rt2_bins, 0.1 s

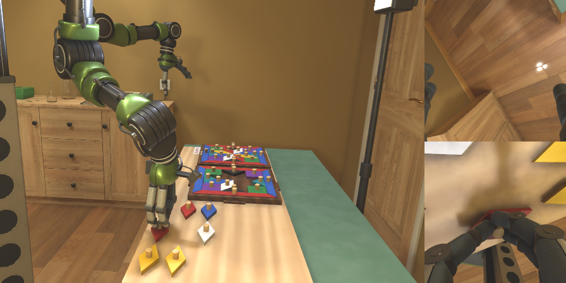R 114 -458 44, -10 -5 -99, -90 -42 11, 1, tips 0 -9 146, 12 4 145, -12 14 148. L 727 221 256, 48 0 -88, -88 0 -48, 126, tips 0 75 145, 12 -74 147, -12 -74 147. Base. Camera -350 -1049 427, 70 67 -25, 70 -71 4

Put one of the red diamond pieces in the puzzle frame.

0 128 129 135 128 128 128 255 128 128 128 128 128 128 128 128 128 128 128 128 128 128 128 0 128 128 128 128 128 128 128 128 128 128 128 128
